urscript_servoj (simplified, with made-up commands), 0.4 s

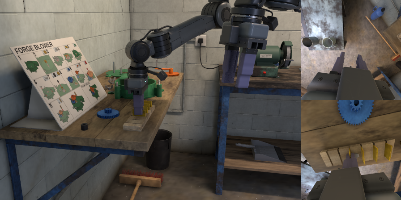R joints -4 -2 -16 81 12 -77 34, 378 -144 887, 0 0 -100, -49 -87 0, 3. L joints -34 7 -7 134 11 -93 4, 260 242 1072, 12 1 -99, 9 -100 0, 39. Torso joints 702. Base. Camera 631 791 1217, -29 -91 -29, -95 30 0
right: servoj([-0.0758, -0.0284, -0.2819, 1.4161, 0.2127, -1.3476, 0.5895])
right: rq_move(248)
left: servoj([-0.5921, 0.1293, -0.1145, 2.3446, 0.1939, -1.6244, 0.0635])
left: rq_move(149)
set_torso([0.702])
set_base([0.000, 0.000, 0.0000])

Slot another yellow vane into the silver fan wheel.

right: servoj([-0.0800, -0.0241, -0.2860, 1.4388, 0.2161, -1.3649, 0.5895])
right: rq_move(255)
set_base([0.000, 0.000, 0.0002])
